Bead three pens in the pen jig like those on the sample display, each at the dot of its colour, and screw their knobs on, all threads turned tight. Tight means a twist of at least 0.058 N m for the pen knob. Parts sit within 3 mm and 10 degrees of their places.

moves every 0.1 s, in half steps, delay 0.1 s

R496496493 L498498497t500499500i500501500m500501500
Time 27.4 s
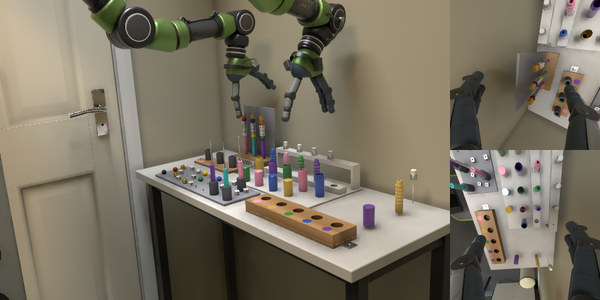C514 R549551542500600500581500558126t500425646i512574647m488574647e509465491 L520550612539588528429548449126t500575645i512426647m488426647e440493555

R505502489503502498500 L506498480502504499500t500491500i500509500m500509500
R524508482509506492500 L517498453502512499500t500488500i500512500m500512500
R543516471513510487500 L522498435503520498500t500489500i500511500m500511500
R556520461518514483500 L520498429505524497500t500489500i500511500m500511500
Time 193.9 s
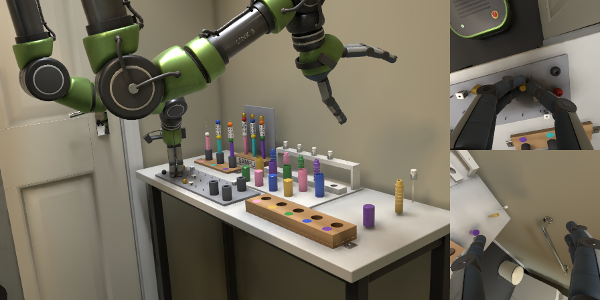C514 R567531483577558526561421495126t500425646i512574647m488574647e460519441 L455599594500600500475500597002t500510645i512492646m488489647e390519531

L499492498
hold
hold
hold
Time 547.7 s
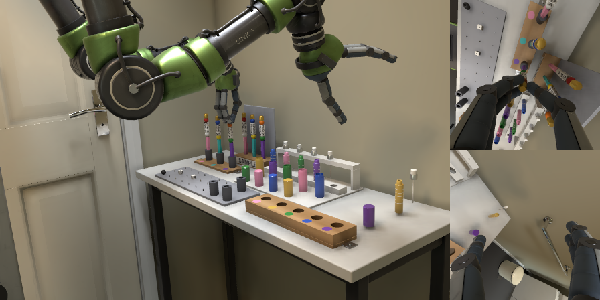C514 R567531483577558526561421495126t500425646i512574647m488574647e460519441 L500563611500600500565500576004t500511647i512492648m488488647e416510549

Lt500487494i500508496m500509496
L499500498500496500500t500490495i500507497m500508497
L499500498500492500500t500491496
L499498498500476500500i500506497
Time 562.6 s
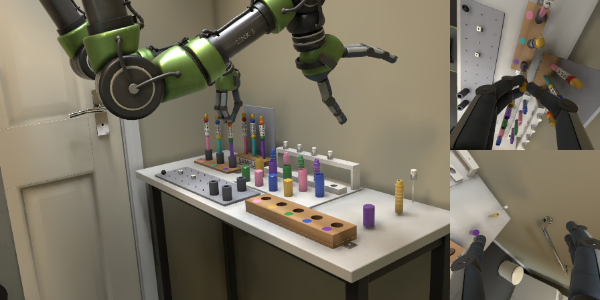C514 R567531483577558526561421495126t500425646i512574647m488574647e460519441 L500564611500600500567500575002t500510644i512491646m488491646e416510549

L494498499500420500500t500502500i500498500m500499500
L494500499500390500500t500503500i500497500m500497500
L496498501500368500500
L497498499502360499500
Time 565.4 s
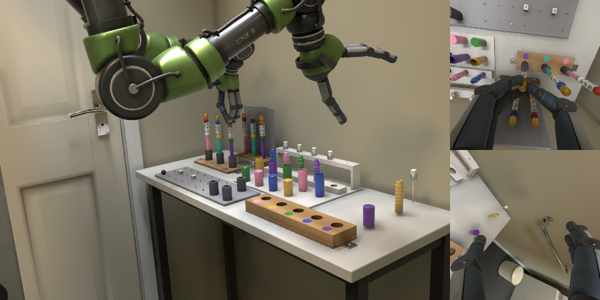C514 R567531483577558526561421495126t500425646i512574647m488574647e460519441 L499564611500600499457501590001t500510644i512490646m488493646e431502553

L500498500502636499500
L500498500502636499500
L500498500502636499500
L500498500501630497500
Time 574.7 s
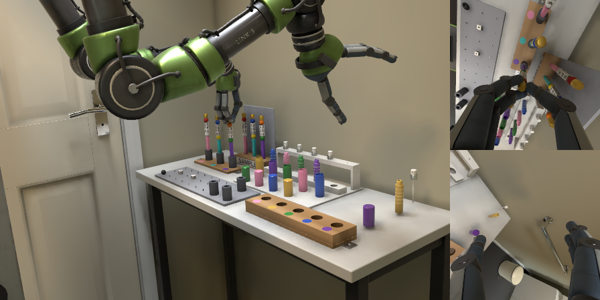C514 R567531483577558526561421495126t500425646i512574647m488574647e460519441 L500564611500600500567500575000t500509644i512488647m488498644e416511549

hold
hold
hold
L496496498500480500500t500497499i500504499
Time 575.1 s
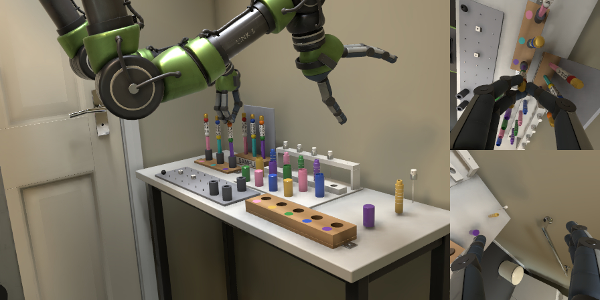C514 R567531483577558526561421495126t500425646i512574647m488574647e460519441 L500564611500600500567500574000t500509644i512489647m488498644e416511549

L494496499500458500500t500499500i500501500
L494498499500424500500t500502500i500499500m500498500
L494498499500398500500t500503500i500497500m500497500
L496498501500382500500t500504500i500497499m500495500
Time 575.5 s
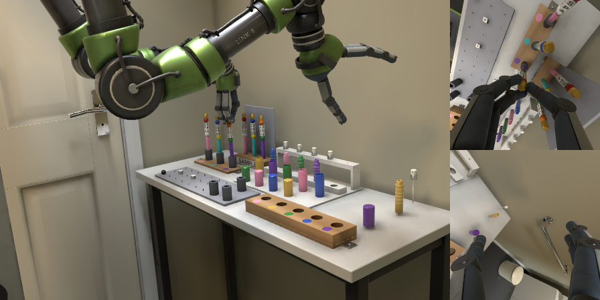C514 R567531483577558526561421495126t500425646i512574647m488574647e460519441 L499564611500600500539501592002t500510645i512487647m488497644e419510549

L497496499500374500500t500503500
L497496502500372500500i500498500
L497496499502370499500
L496498501503370501500t500501500i500501500m500495501
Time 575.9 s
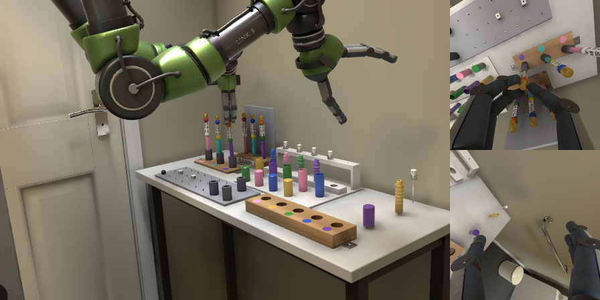C514 R567531483577558526561421495126t500425646i512574647m488574647e460519441 L499564611501600499469501595008t500513645i512484647m488493645e428504552

L494498499501370502500m500494502
L496498498501372502500t500502501
L496496498498378501500m500496501
L494496499501412502500i500501500
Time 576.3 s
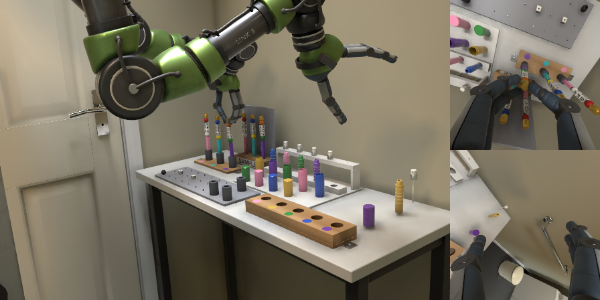C514 R567531483577558526561421495126t500425646i512574647m488574647e460519441 L499564610501600500414501551012t500515645i512485647m488487646e439494559

hold
L494498499500482500500
hold
hold
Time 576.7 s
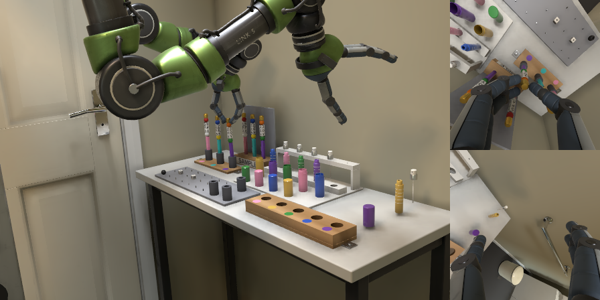C514 R567531483577558526561421495126t500425646i512574647m488574647e460519441 L498564611500600500405500531013t500515646i512485647m488486646e442490561

L499496498500500500500
hold
L498498497
L494498494
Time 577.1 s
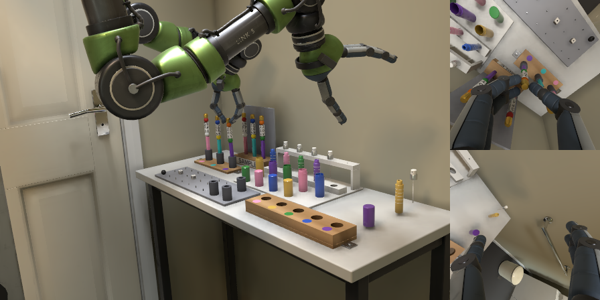C514 R567531483577558526561421495126t500425646i512574647m488574647e460519441 L498564610500600500405500531013t500515646i512485647m488486646e442490562

L491498494
hold
hold
hold
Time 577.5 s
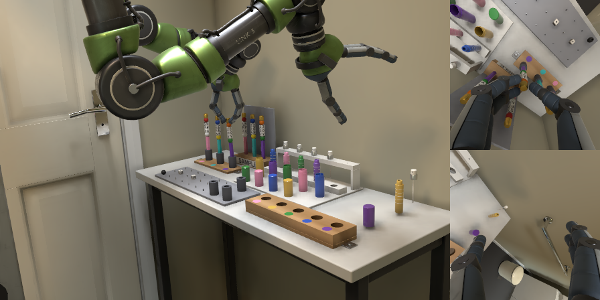C514 R567531483577558526561421495126t500425646i512574647m488574647e460519441 L498564610500600500405500531013t500515646i512485647m488486646e441491561

hold
Lt500495500i500504500m500504500
Li500505500
Lt500494500i500505500m500505500
Li500506500m500505500
Lt500500499i500506500m500505500
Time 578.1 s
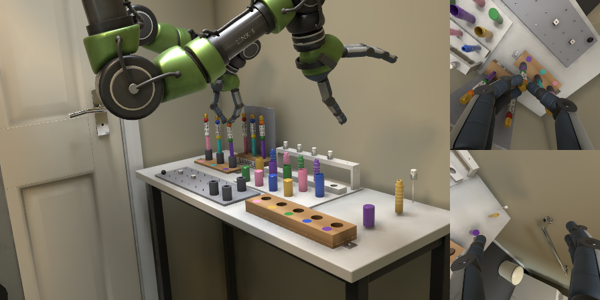C514 R567531483577558526561421495126t500425646i512574647m488574647e460519441 L498564610500600500405500531005t500511646i512489647m488489647e441491561

Lt500500499i500507499m500506500
Lt500496498i500503498m500502499
Lt500489497i500506497m500505498
Lt500485494i500509495m500508495
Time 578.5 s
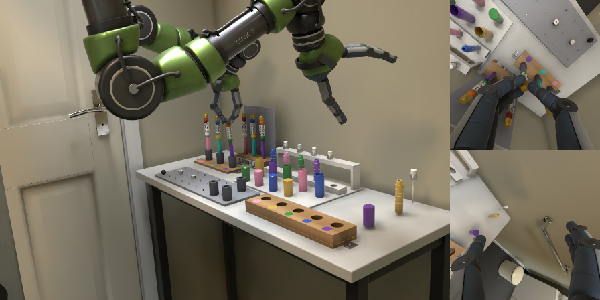C514 R567531483577558526561421495126t500425646i512574647m488574647e460519441 L498564610500600500405500531003t500511646i512491647m488492647e441491561

Lt500485493i500511495m500510495
hold
L500498500500506500500
L501498502500516500500t500487494
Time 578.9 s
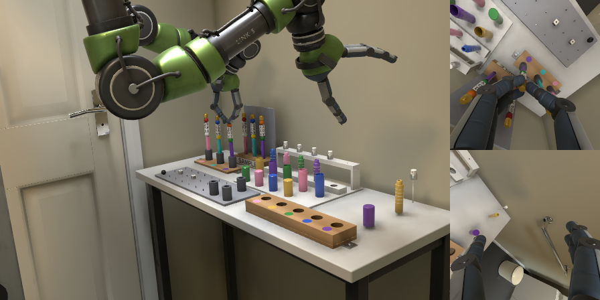C514 R567531483577558526561421495126t500425646i512574647m488574647e460519441 L498564610500600500405500532000t500509645i512491647m488493646e441491561

L504498502500540500500
L505498504500564500500
L502498503500582500500
L499498503500588500500
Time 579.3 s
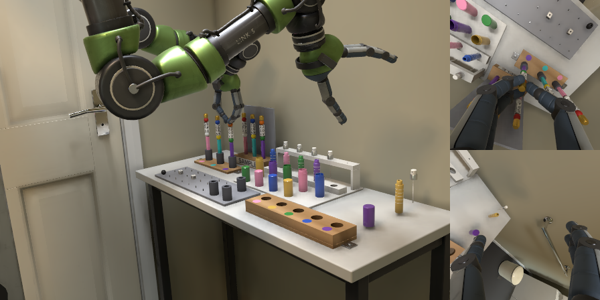C514 R567531483577558526561421495126t500425646i512574647m488574647e460519441 L499564611500600499418500558000t500509645i512491647m488494646e439495558

L498498501502590499500
L498498501502592499500
L500498500502592499500i500512495m500507497
L500498500502592499500
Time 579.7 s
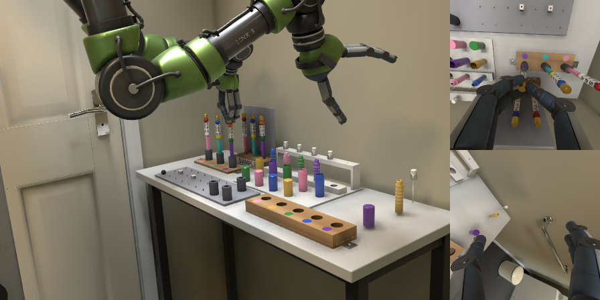C514 R567531483577558526561421495126t500425646i512574647m488574647e460519441 L499564611500600499457501590000t500509645i512491647m488494645e431502553

L500498500502592499500
L499498498502592499500
L499498498500592500500
L499498498500586500500
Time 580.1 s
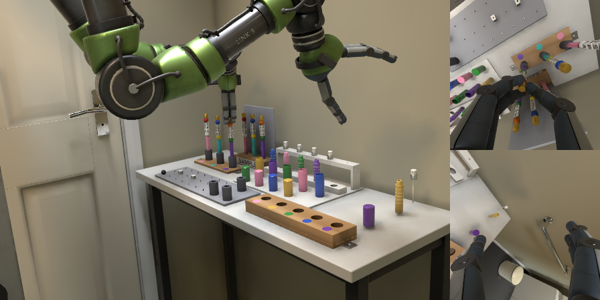C514 R567531483577558526561421495126t500425646i512574647m488574647e460519441 L499564611500600500508500600000t500509645i512491647m488495645e423507550

L500498500502562499500
hold
hold
L497498499499504498500
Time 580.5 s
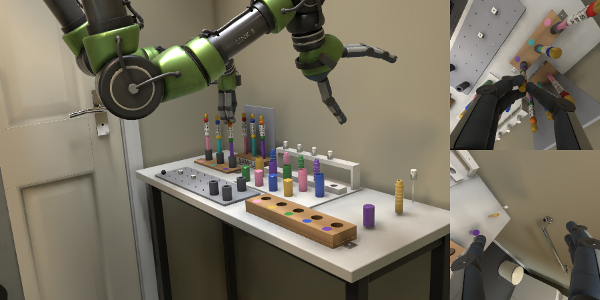C514 R567531483577558526561421495126t500425646i512574647m488574647e460519441 L500564611500600500534500594000t500508645i512491647m488496645e420509549

hold
hold
hold
L498498497500514500500i500511495
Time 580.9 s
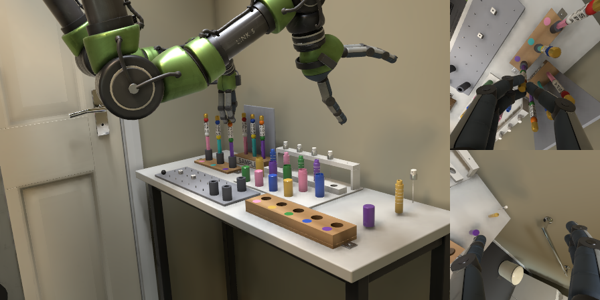C514 R567531483577558526561421495126t500425646i512574647m488574647e460519441 L500564611500600500535500594000t500508645i512491647m488496645e420509549

L498498497500528500500t500493497i500507497m500501499
L498498497500540500500t500502499i500499498m500494500
L499498498502544499500t500508501i500494500m500488502
L499498498500544500500t500509501m500487503
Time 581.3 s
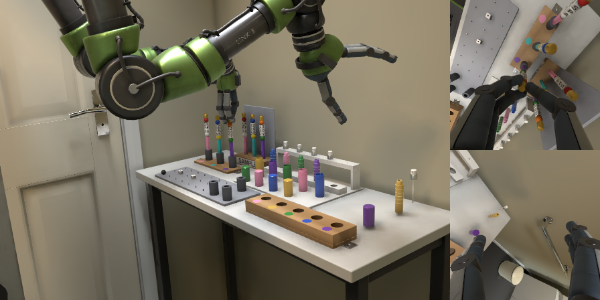C514 R567531483577558526561421495126t500425646i512574647m488574647e460519441 L500564611500600500551500586003t500511645i512487647m488494644e418510549

L499498498500542500500t500508501i500496500m500486503
L497498499499534498500t500503500m500494501
L497500499499526498500i500499500m500499500
hold
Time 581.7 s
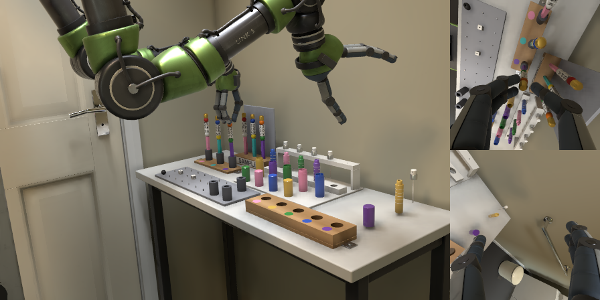C514 R567531483577558526561421495126t500425646i512574647m488574647e460519441 L500564611500600500566500575018t500518646i512484647m488482647e417510549

L500498500502508499500
hold
L499498498
L499498498500500500500
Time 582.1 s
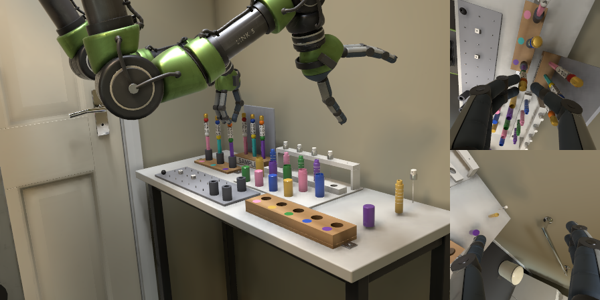C514 R567531483577558526561421495126t500425646i512574647m488574647e460519441 L500564611500600500570500571017t500518645i512484647m488484647e416511549

hold
L497498499500490500500
L496498501500470500500
L493500500500448500500
L494498502500430500500
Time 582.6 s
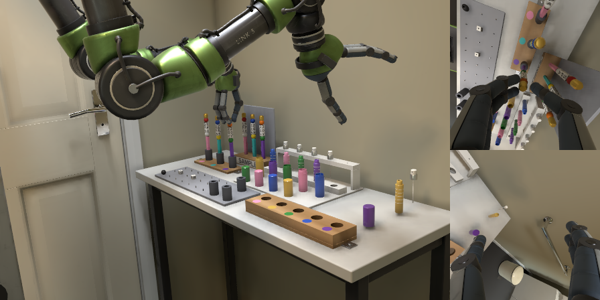C514 R567531483577558526561421495126t500425646i512574647m488574647e460519441 L500564611500600500560500580017t500518645i512484647m488484647e417510549

L496498501500436500500
L498498501500456500500
hold
hold
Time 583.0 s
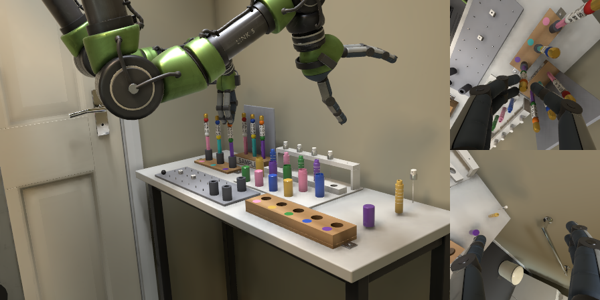C514 R567531483577558526561421495126t500425646i512574647m488574647e460519441 L499564611500600500535500594017t500518645i512484647m488484647e419509549

hold
hold
Lt500504500i500496500m500496500
Lt500512500i500488500m500488500
L497498499t500520500i500480500m500480500
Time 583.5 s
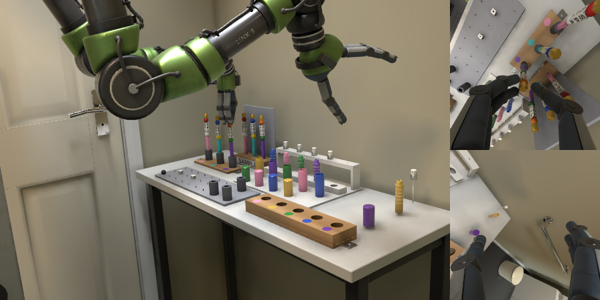C514 R567531483577558526561421495126t500425646i512574647m488574647e460519441 L499564611500600500535500594020t500519645i512482647m488482647e420509549

Lt500525500i500474500m500474500
Lt500527500i500472500m500472500
Lt500524500i500476500m500476500
Li500484499m500484499
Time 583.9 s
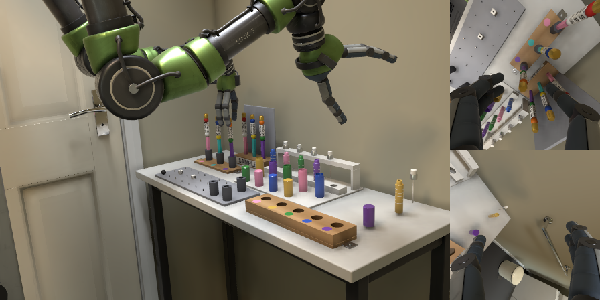C514 R567531483577558526561421495126t500425646i512574647m488574647e460519441 L499564611500600500535500594085t500552646i512450648m488450647e419509549

hold
Li500497499
L499498498m500499500
L499494498
L497480499
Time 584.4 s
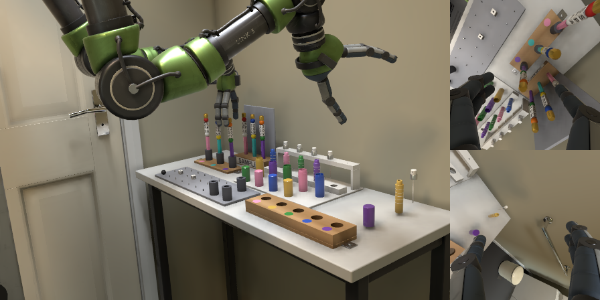C514 R567531483577558526561421495126t500425646i512574647m488574647e460519441 L499564611500600500535500594100t500559646i512442647m488442647e419509549

L492462498500498500500
L472444497500488500500
L449436495500474500500
L427442495500458500500
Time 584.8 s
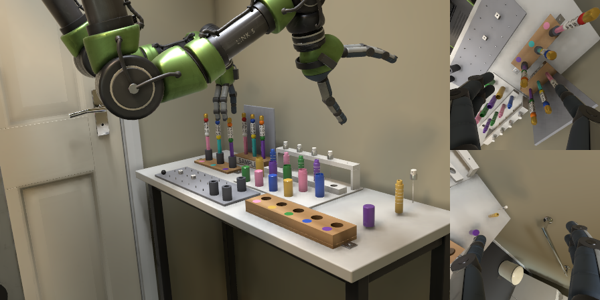C514 R567531483577558526561421495126t500425646i512574647m488574647e460519441 L497558611500600500532500595100t500559646i512442647m488442647e419510549

L416454493500444500500
L415464494500436500500
L415472494500432500500
L413474495501432502500
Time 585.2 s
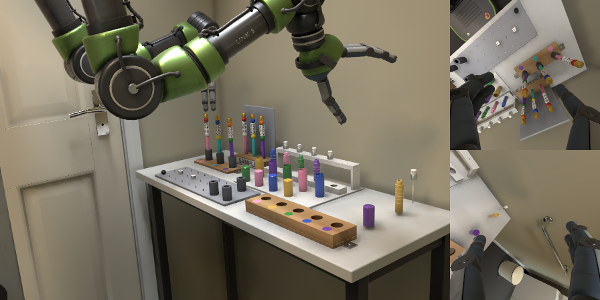C514 R567531483577558526561421495126t500425646i512574647m488574647e460519441 L483550610501600500497500600100t500559646i512442647m488442647e412513546

L413480495499434503500
L425484494499448503500
L440490496498462501500
L460494498500478500500
